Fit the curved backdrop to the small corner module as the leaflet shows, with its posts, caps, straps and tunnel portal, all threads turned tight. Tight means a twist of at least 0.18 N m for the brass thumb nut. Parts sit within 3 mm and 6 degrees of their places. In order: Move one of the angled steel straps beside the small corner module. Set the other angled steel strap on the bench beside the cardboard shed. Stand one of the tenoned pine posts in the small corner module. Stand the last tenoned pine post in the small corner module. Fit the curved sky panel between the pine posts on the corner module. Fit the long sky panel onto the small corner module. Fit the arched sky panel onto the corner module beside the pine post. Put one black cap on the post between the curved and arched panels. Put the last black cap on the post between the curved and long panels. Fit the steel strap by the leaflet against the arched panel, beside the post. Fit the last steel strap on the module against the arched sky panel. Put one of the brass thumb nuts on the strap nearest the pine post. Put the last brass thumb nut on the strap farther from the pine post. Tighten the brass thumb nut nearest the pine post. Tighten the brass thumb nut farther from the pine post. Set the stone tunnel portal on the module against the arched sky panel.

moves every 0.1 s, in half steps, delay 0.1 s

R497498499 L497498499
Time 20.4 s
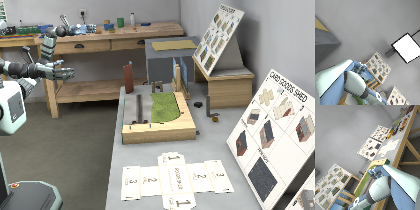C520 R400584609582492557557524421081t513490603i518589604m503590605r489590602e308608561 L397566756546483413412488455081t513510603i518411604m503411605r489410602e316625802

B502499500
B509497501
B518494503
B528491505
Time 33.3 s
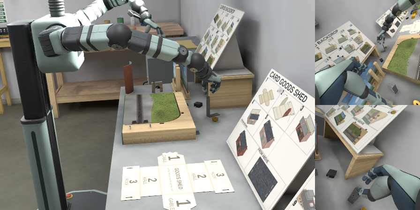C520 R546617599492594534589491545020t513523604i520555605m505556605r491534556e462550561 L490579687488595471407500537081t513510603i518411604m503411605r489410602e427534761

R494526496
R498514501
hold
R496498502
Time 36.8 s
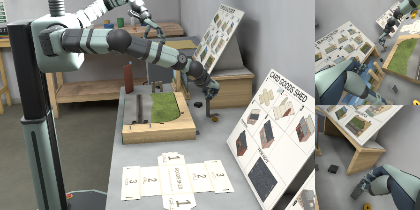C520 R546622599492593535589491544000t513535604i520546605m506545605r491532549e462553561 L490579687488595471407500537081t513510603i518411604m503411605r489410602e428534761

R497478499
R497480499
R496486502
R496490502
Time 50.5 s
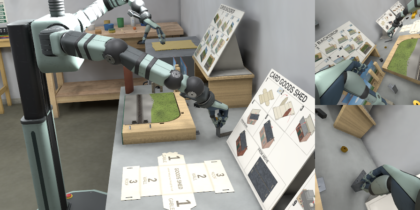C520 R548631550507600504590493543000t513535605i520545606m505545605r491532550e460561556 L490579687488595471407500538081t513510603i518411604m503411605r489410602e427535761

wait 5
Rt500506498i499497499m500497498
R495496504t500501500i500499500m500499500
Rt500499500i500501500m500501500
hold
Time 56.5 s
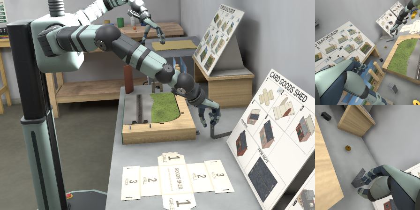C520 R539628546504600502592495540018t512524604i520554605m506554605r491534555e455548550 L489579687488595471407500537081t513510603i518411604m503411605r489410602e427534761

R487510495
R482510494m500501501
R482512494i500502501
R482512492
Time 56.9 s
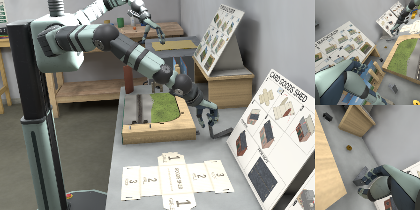C520 R536628545505600502592495540017t512524604i520552604m505553605r491534555e454547548 L489579687488595471407500538081t513510603i518411604m503411605r489410602e428535761

R480514493
R482514494i500504501
R484514493i500505502m500503501
R487514495i500505502
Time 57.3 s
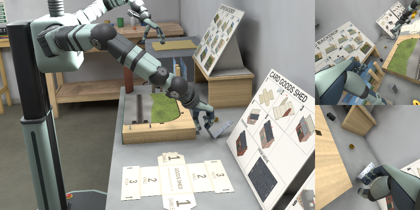C520 R533631544504600502592496540018t512524604i520554605m505555605r491534555e452546547 L489579687488595471407500538081t513510603i518411604m503411605r489410602e428535761

R488508496i500503501
R491502499i500499499
R494498500i500498499
Rm500499500
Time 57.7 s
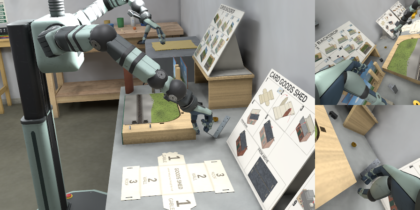C520 R532632543504600502592496540020t512524604i520556606m505556606r491534555e451546546 L489579687488595471407500538081t513510603i518411604m503411605r489410602e427535761

R496498502
hold
hold
hold
R496504500
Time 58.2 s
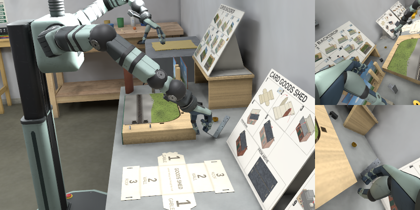C520 R531632543504600502592496540019t512524604i520555605m505555605r491534555e451546546 L490579687488595471407500537081t513510603i518411604m503411605r489410602e427535761

R496510500
R496512500
R497512499
R495512498
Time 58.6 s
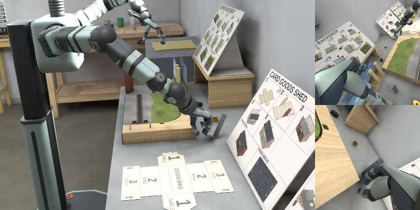C520 R531635543504600502592496540019t512524604i520555605m505554605r491534555e452548546 L489579687488595471407500537081t513510603i518411604m503411605r489410602e427535761

R495510498
R496508500
R494508500
R494508502
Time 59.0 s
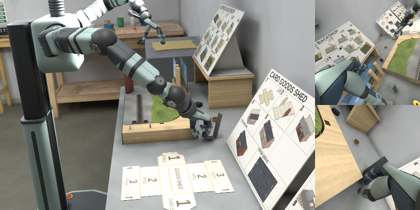C520 R530638542503600502592496540019t512524604i520555605m505554605r491534555e452550546 L489579687488595471407500537081t513510603i518411604m503411605r489410602e427535761

R496508502
R498506501
R496504502
hold
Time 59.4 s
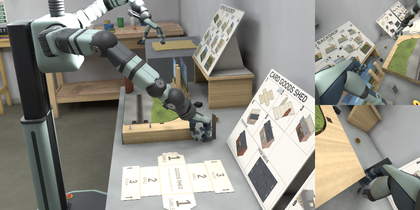C520 R530640542503600502592496540019t512524604i520555605m505554605r491534555e452552546 L490579687488595471407500537081t513510603i518411604m503411605r489410602e427535761

hold
R498498501
hold
hold
R496498502
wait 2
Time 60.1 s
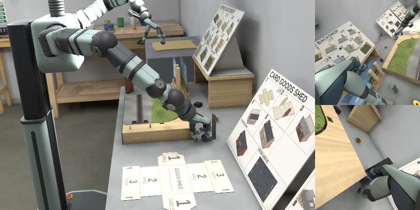C520 R530640542504600502592496540019t512524604i520555605m505554605r491534555e452552546 L489579687488595471407500537081t513510603i518411604m503411605r489410602e427535761

R498498501
hold
R498494501t500499500i500501500m500502500
R498474501t500495500i500505500m500506500
R496452502t500492500i500508500m500509500
R496436502t500489500i500511500m500511500
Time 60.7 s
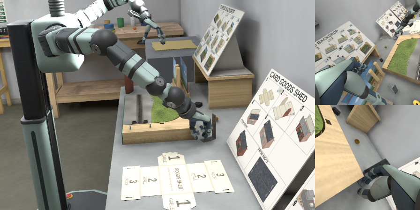C520 R530635542504600502592496540027t512520604i520559606m505559605r491534555e451548545 L490579687488595471407500537081t513510603i518411604m503411605r489410602e427535761

R496430502t500491500e484456493
R496424500503504501500m500505500
R495426504505508502500i500502500
R497450536510514503500
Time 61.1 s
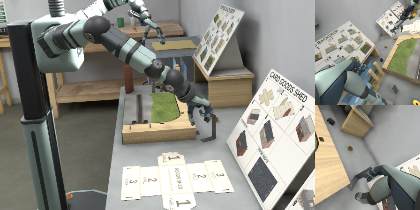C520 R530619543503600504593495537043t512511604i520567605m505567606r491534555e447537543 L489579687488595471407500537081t513510603i518411604m503411605r489410602e427535761

R501480571514520503500
R505500591514524503500
R506510599516524502500
R504514600516522502500
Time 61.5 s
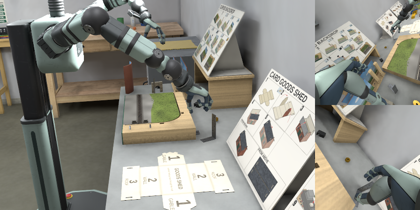C520 R531618561503599515598494520044t512511604i520567606m505567606r491534555e448532547 L490579687488595471407500537081t513510603i518411604m503411605r489410602e428535761

R502514599516522502500
R504514600517524499500
R504514600517524499500
R502514601516522498500e530516531
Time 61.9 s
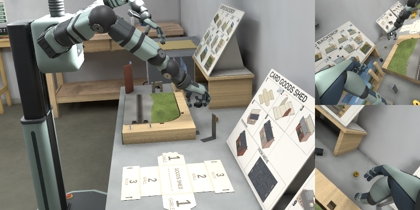C520 R533621583506596527600494502044t512511604i520567606m505568606r491534555e453532553 L489579687488595471407500538081t513510603i518411604m503411605r489410602e427535761

R502516599516522498500
R504516598516522498500
R504514598516522496500
R502514601516522496500
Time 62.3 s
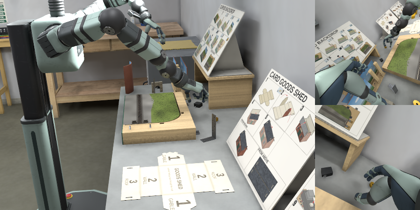C520 R534625606513592536598492484044t512511604i520567606m505568606r491534555e460536562 L489579687488595471407500537081t513510603i518411604m503411605r489410602e427535761

R502514599516522496500
R502514594513522495500
R503516587513520495500
R504524561509514496500
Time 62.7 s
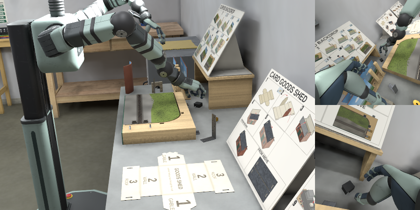C520 R536628627523588543594491467044t512511604i520567606m505568606r491534555e467542576 L489579687488595471407500537081t513510603i518411604m503411605r489410602e427534761

R505530533506508498500
R503520512
hold
hold
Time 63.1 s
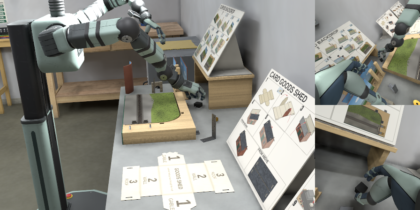C520 R537633631525586544593491464044t512511604i520567606m505568606r491534555e468546581 L490579687488595471407500538081t513510603i518411604m503411605r489410602e427535761

hold
hold
hold
R500500496
R502500495
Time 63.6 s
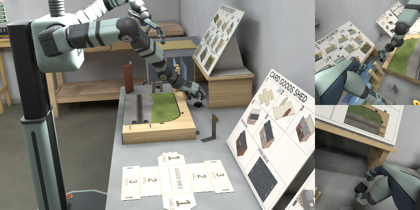C520 R537633631525586544593491464044t512511604i520567606m505568606r491534555e468546581 L489579687488595471407500537081t513510603i518411604m503411605r489410602e427535761

hold
hold
hold
R497484499497504499500
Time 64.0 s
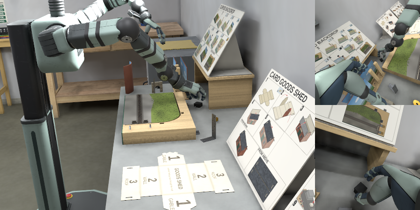C520 R537633631525586544593491464044t512511604i520567606m505568606r491534555e468546581 L489579687488595471407500537081t513510603i518411604m503411605r489410602e427535761

R497472499494510500500
R496478502489516505500
R495492504486520508500
R497498503486522508500
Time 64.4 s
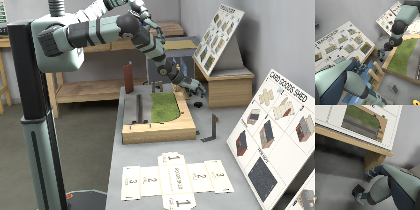C520 R537629631527590534589491455044t512511604i520567606m505568606r491534555e469544586 L489579687488595471407500538081t513510603i518411604m503411605r489410602e427535761

R498502501486520508500
R500512500490514506500
R502522499494510502500
R501516497
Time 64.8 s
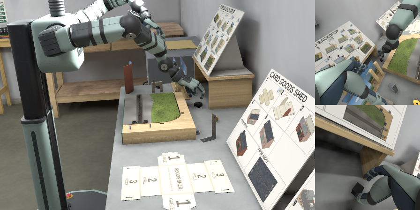C520 R537632631526593524583491445044t512511604i520567606m505568606r491534555e470547595 L489579688488595471407500537081t513510603i518411604m503411605r489410602e427535761

hold
R497500497498500501500
hold
hold
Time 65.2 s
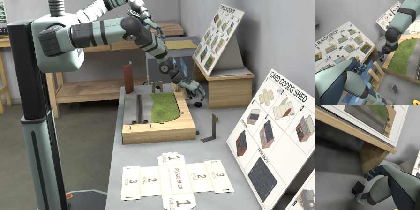C520 R538633631526594523583491445044t512511604i520567606m505568606r491534555e470547596 L489579687488595471407500538081t513510603i518411604m503411605r489410602e427535761

R502514499502504499500
R506530500503506501500
R506534500501504502500
R502528499
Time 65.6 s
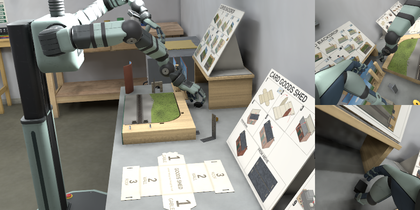C520 R539638631526594523581492442044t512511604i520567606m505568606r491534555e470552598 L490579687488595471407500537081t513510603i518411604m503411605r489410602e427535761

R497518499499502498500
hold
R497502497500500500500
hold
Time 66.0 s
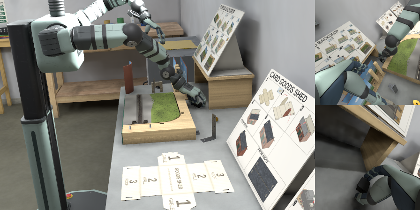C520 R539640631527594522581491442044t513511604i520567606m505568606r491534555e470554599 L489579687488595471407500538081t513510603i518411604m503411605r489410602e427534761

Rt500502500i500498500m500498500
Rt500506500i500495500m500495500
Rm500495500
Ri500495500m500494500
Rt499505500i500494500m500494500
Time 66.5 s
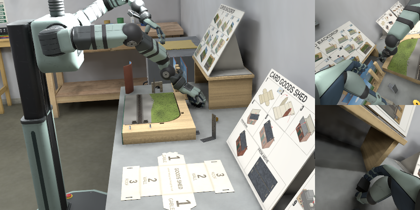C520 R539640631526594523581491442036t513514605i520563606m505563605r491534555e470554599 L489579687488595471407500537081t513510603i518411604m503411605r489410602e427535761

Ri500494500m500494500
Rt499504500i500494500m500494500
Rt499505500i500494500m500494500
Rt499500500i500494500m500494500
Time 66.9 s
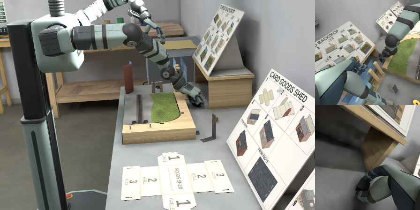C520 R539640631526594523581491442027t513516605i520556606m505556606r491534555e470554599 L489579687488595471407500537081t513510603i518411604m503411605r489410602e428535761

Rt500504499i500498499m500498499
Rt500509498i499497498m500497498r500500499
Rt500515497i499496498m500497497r500500497
hold
Ri500495499m499495498
